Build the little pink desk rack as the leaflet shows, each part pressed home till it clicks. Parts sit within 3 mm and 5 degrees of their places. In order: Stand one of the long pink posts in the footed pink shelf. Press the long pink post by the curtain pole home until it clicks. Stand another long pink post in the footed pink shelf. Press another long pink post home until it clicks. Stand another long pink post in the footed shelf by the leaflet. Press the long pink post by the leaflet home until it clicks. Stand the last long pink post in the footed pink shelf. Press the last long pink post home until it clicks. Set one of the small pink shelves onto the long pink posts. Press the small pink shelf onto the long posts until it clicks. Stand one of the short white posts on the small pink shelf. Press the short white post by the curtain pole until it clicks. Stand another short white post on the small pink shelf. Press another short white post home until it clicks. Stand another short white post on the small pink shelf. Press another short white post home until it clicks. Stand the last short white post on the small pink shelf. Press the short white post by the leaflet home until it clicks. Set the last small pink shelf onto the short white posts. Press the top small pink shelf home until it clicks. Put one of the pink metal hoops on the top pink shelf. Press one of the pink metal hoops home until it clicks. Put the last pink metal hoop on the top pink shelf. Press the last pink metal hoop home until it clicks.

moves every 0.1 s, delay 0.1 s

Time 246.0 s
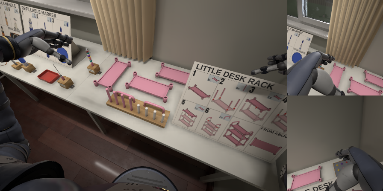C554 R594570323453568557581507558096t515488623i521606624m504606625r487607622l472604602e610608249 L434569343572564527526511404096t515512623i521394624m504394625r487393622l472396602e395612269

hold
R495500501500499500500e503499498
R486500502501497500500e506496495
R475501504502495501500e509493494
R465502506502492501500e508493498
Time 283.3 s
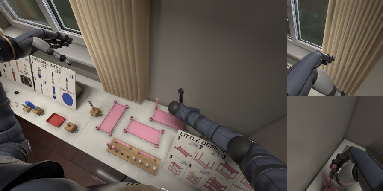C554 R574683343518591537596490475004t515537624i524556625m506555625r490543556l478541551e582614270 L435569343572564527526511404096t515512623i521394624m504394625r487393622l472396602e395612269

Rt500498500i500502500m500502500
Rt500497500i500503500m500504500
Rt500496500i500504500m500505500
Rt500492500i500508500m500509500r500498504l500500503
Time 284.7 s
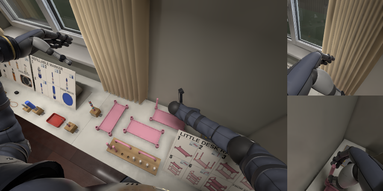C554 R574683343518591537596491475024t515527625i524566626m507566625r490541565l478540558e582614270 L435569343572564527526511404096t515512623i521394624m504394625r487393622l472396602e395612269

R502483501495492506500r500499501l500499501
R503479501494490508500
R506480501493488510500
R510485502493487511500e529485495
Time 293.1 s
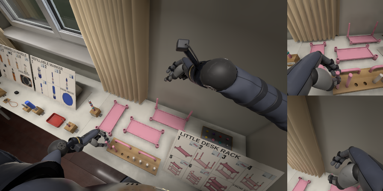C554 R524592335447581525542500591024t515527624i524566626m507566625r490540566l478539560e610583275 L448678297555582486476500403004t515464624i524445626m506445625r490459557l479459552e416621204

L508460511500505501500t503488496
L524468513501507501500i499508497m499506497e496507517
L541479512501508501500r500499499e507513521
L551488510501508501500i498508497e514516522
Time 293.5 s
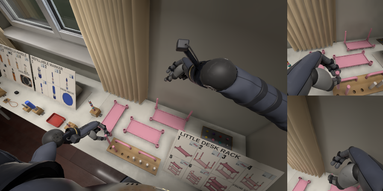C554 R524592335447581525542500591024t515527624i524566626m507566625r490540566l478539560e611583275 L456662302552583482467501406004t515464624i524445626m506445625r490458556l478458551e413623210

L553494508501508501500e519516522
L553498506501507500500
L553499506502507500500
L553500508502507501500e518513526
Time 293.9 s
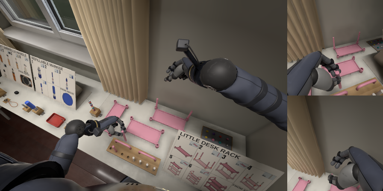C554 R524592335447581525542500591024t515527624i524566626m507566625r490540566l478539560e610583275 L478660305549584478457501410004t515464624i524445626m505446625r490457556l478458551e422629220

L553500509501507501500e512511533
L553499511501507501500e508508538
L552499512501507501500e514507539
L552500512502507500500e513505542
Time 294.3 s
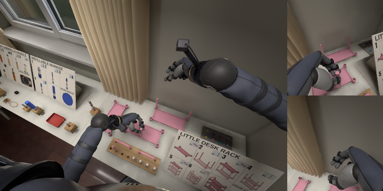C554 R524592335447581525542500591024t515527624i524566626m507566625r490540566l478539560e610583275 L501660309545586474447502415004t515464624i524445626m505446625r490457556l478458551e427634236

L553500511502507500500e511502546
L552500511501507501500e514499547
L552499512501506501500e517496550
L552499512502506500500e517492552
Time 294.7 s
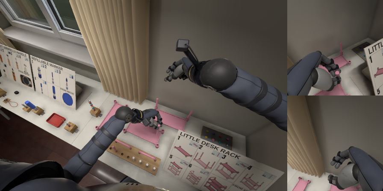C554 R524592335447581525542500591024t515527624i524566626m507566625r490540566l478539560e610583275 L524660313541587471438503422004t515464624i524445626m505446625r490457556l478458551e434633256

L552499512502507500500e519487554
L552500512501507500500e528485547
L552501512501507501500e539486535
L551506511501507501500
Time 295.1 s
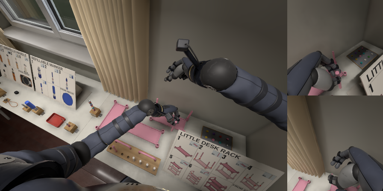C554 R524592335447581525542500591024t515527624i524566626m507566625r490540566l478539560e610583275 L546660318536588469430503429004t515464624i524445626m505446625r490457556l478458551e446627276

L547513510502508500500
L534523506502507500500e530485519
L519530504501505500500e516486519
L506528503501503500500e506489514
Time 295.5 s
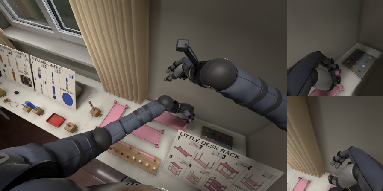C554 R524592335447581525542500591024t515527624i524566626m507566625r490540566l478539560e610583275 L563668322531589467422503437004t515464624i524445626m505446625r490457556l478458551e460621285

L501520501t501488496i498509497m501504498e502493509
L499511500500500499500e500497504
hold
hold
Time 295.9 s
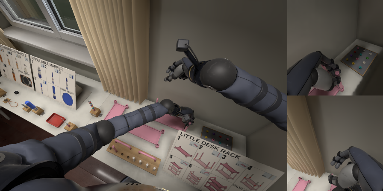C554 R524592335447581525542500591024t515527624i524566626m507566625r490540566l478539560e610583275 L564675322531589466421504439004t514464624i524445626m507445625r490457556l478458551e461619287

hold
L499503500501500500500
L499506500e499498504
L499508500t504488497m499505498e499496506
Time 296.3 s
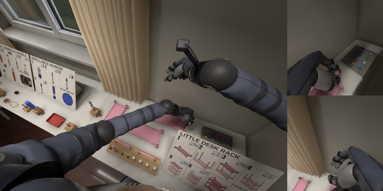C554 R524592335447581525542500591024t515527624i524566626m507566625r490540566l478539560e610583275 L564675322531589467421504439003t514464624i524445626m507445625r490457556l478458551e461619287

L500507501e501497505
L500508500e502498503
L500509500e502498502
Le502498502
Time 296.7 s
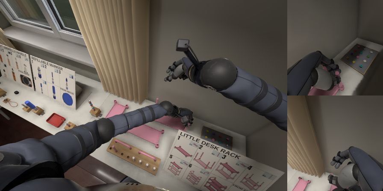C554 R524592335447581525542500591024t515527624i524566626m507566625r490540566l478539560e610583275 L564679322531589467421504439003t514464624i524445626m506446625r490457556l478458551e461618289

L500502500
hold
hold
Lt503491497i498507497m500504498
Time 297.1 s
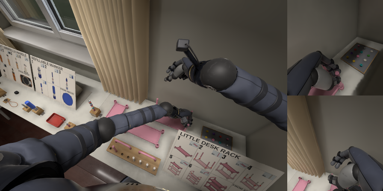C554 R524592335447581525542500591024t515527624i524566626m507566625r490540566l478539560e610583275 L564681323531589467421505439003t514464624i524445626m506446625r490457556l478458551e461617290

Lt501497499i499502499m500501499
Lt500501500i500499500m500499500
Lt500502500i500498500m500498500
Lt500503500i500497500m500496500
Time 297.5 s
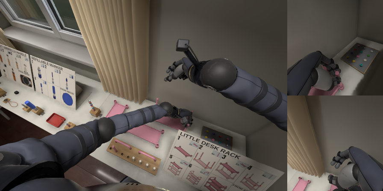C554 R524592335447581525542500591024t515527624i524566626m507566625r490540566l478539560e610583275 L564681323531589467421505439007t514465624i524443626m506445625r490457556l478458551e461617290

Lt500504500i500496500m500495500
Lt500508500i500490499m500490500r500502504l500502504
Lt501505500i500492499r500501503l500501503
Lr500502507l501502506
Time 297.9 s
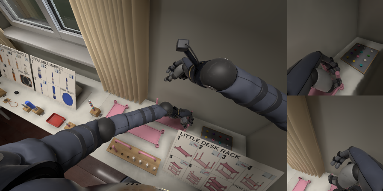C554 R524592335447581525542500591024t515527624i524566626m507566625r490540566l478539560e610583275 L564681323531589467421505439019t514471624i524436625m506437625r490459558l478460553e461617290

Li500499500r500501504
Ll500500503
Lr500500502l500500502
L500499500r500500502l500500502
Lr500500502
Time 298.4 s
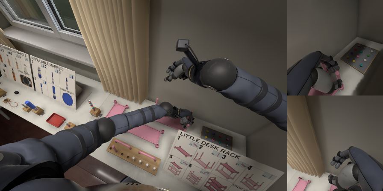C554 R524592335447581525542500591024t515527624i524566626m507566625r490540566l478539560e610583275 L564681323531589467421505439024t515473624i524434625m506434625r490460563l478461558e461617290

L500499500501500501500r500500502
L501494499501500504500
L501488499502501507500
L503482500503501511500e505487514
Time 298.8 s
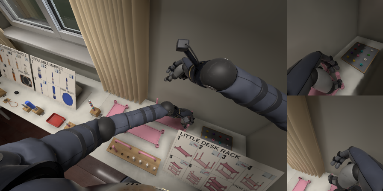C554 R524592335447581525542500591024t515527624i524566626m507566625r490540566l478539560e610583275 L564679322527591468421502439024t515473624i524434625m506434625r490460565l479461559e461617290

L505481501504500514500e511480520
L510486505504500514500e522475519
L512495507504501513500e529475513
L510502506503501510500e526481507
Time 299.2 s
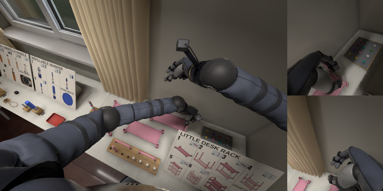C554 R524592335447581525542500591024t515527624i524566626m507566625r490540566l478539560e610583275 L566673324509596473421490439024t515473624i524434625m506434625r490460566l479461559e466610297

L506507503502500506500e518489502
L502510501e510495500
L500509501e506497499
L499510501e504500498
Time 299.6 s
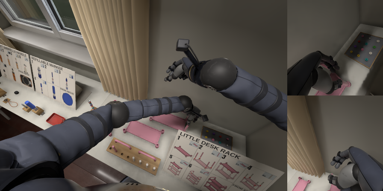C554 R524592335447581525542500591024t515527624i524566626m507566625r490540566l478539560e610583275 L568676325501597476422486439024t515473624i524434625m506434625r490460566l479461559e475604299

L499510500
L499510499t499500500
hold
Lt498500500
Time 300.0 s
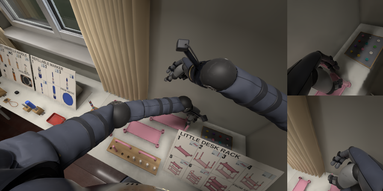C554 R524592335447581525542500591024t515527624i524566626m507566625r490540566l478539560e611583275 L569677326502597476422486439024t516473624i524434625m506434625r490460566l479461559e477603299

Lt498500500
L498507499t497499500
L498499499
L496491499500499500500t497499501
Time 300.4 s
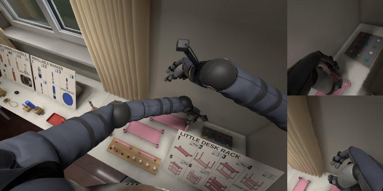C554 R524592335447581525542500591024t515527624i524566626m507566625r490540566l478539560e610583275 L568676326501597475422485439025t515474624i524434625m506434625r490460566l479461559e476603299

L487486497500496498500
L474486492500492497500t501499500e458504512
L460493487499487496500e445510508
L451498485499484495500
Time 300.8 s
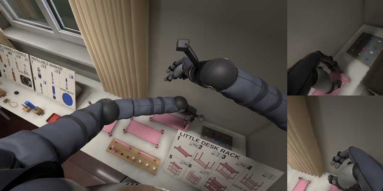C554 R524592335447581525542500591024t515527624i524566626m507566625r490540566l478539560e610583275 L558672322508597476429488430023t514472624i524434625m506434625r490460566l479461559e459606302

L447502483498483495500t501501500
L447501483498483495500
L447502483498483495500
L447502483498483495500
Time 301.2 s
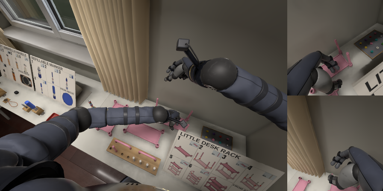C554 R524592335447581525542500591024t515527624i524566626m507566625r490540566l478539560e610583275 L539672316520595477446491416024t515473624i524434625m506434625r490460566l479461559e439612298

L447502483499483495500e447508469
L447502484499483495500e448504467
L448502483500483494500e450502463
L448502483500483495500e452499461
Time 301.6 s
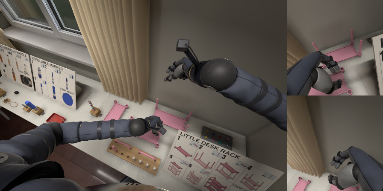C554 R524592335447581525542500591024t515527624i524566626m507566625r490540566l478539560e611583275 L517672310533593483468494405024t515473624i524434625m506434625r490460566l479461559e416616285

L447501483500483495500e455494459
L447502483501482495500e457489459
L448502482502482495500
L448502482502483495500
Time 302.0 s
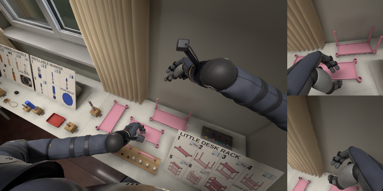C554 R524592335447581525542500591024t515527624i524566626m507566625r490540566l478539560e610583275 L495672303543590494493496400024t515473624i524434625m506434625r490460566l479461559e396614268

L448503482502483495500
L448503482502483495500e470475467
L449502482503483496500e474473472
L450502483503483496500e478473476
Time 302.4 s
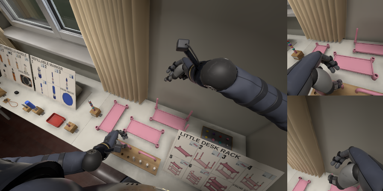C554 R524592335447581525542500591024t515527624i524566626m507566625r490540566l478539560e610583275 L470673295550586511521500402024t515473624i524434625m506434625r490460566l479461559e379601249

L455502484502484495500e482475481
L460501486502486496500
L470501490502489497500
L480501493501493498500
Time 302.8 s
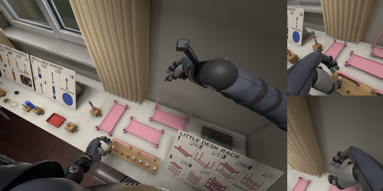C554 R524592335447581525542500591024t515527624i524566626m507566625r490540566l478539560e611583275 L453673289552582524541501409024t515473624i524434625m506434625r490460566l479461559e372592242

L490501497
L497501499500499500500
hold
hold
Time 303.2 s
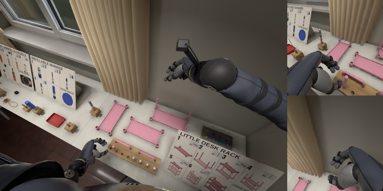C554 R524592335447581525542500591024t515527624i524566626m507566625r490540566l478539560e610583275 L450673288552582525543501410024t515473624i524434625m506434625r490460566l479461559e371591241

L505508502499500501500
L511516504
L513519504
L512519505
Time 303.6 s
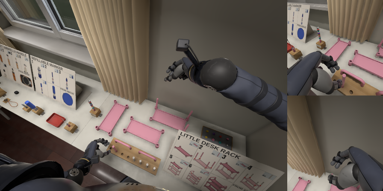C554 R524592335447581525542500591024t515527624i524566626m507566625r490540566l478539560e610583275 L454679290551582525543500410024t515473624i524434625m506434625r490460566l479461559e375597240

L511517505
L509514504
L505508502
hold
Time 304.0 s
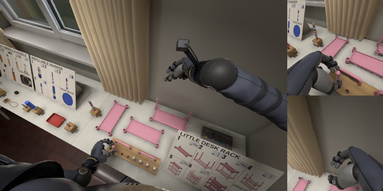C554 R524592335447581525542500591024t515527624i524566626m507566625r490540566l478539560e610583275 L458685291551582525543500410024t515473624i524434625m506434625r490460566l479461559e379602239

L500500500
Lt500495500i500504500m500504500
hold
L500500500t500495500i500505500m500504500
Lt500495500i500505500m500504500
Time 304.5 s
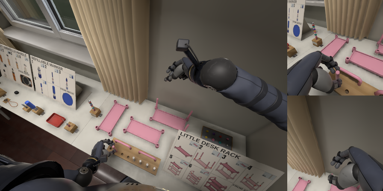C554 R524592335447581525542500591024t515527624i524566626m507566625r490540566l478539560e610583275 L458685291551582525543500410017t515469624i524437625m506437625r490460566l479461559e379603239

Lt500496500i500505500m500504500
Lt500495500i500505500m500504500
Lt500495500i500505500m500505500
Lt500500499i500501500
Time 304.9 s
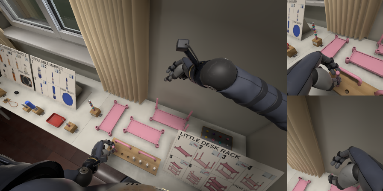C554 R524592335447581525542500591024t515527624i524566626m507566625r490540566l478539560e610583275 L458685292551582525543500410008t515465625i524442626m506442625r490460566l479461559e379603239

Lt500501499m500505500
Li499500499m500505500
Lt501494499i499504499m500500499
Lt501488497i499506498m500501498r500500498l500500498
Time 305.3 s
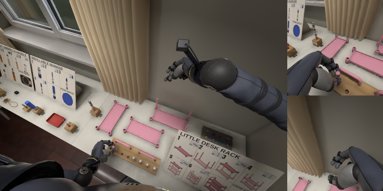C554 R524592335447581525542500591024t515527624i524566626m507566625r490540566l478539560e610583275 L458685291551582525543500410007t515467624i524443625m506446626r490460566l479461559e379603239

Lt501489497i499505499r500500497l501500497
Li499506498m500503498
Lt502491497m500504498r500500497l501499497
Lt502491498r500500497
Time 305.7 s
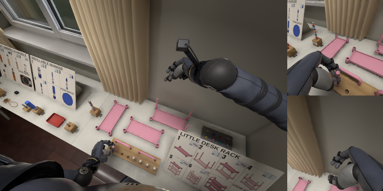C554 R524592335447581525542500591024t515527624i524566626m507566625r490540566l478539560e610583275 L458685291551582525543500410005t515463624i524443626m506444625r490460563l479461557e379603239

Ll500500498
L500498500i498507498r500500497l500500498
L500491500
L500482500r500499497l500499498e493491506
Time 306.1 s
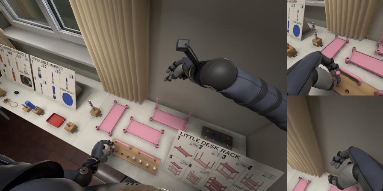C554 R524592335447581525542500591024t515527624i524566626m507566625r490540566l478539560e610583275 L458684291551582525543500410005t515464624i524443626m507444625r490460559l479460554e379602239

L500474500e491487508
L501469501
L505467506499502501500t502490497r499499499l500499499
L512468513499504503500
